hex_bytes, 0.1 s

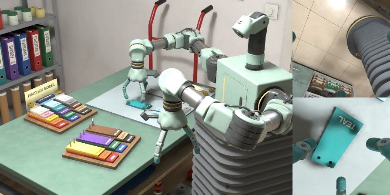R -54 937 1987, -3 100 -5, -57 -6 -82, 86, tips 0 -51 146, 44 25 147, -44 25 147. L 75 791 1275, 0 100 0, -38 0 93, 142, tips 0 82 147, 71 -41 147, -71 -41 147. Base. Camera 1840, -1 43 90, 100 1 0

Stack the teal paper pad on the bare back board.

8037F4868800800800659800800800800800800800800800800800800800800800000800800800800800800800800800800800800
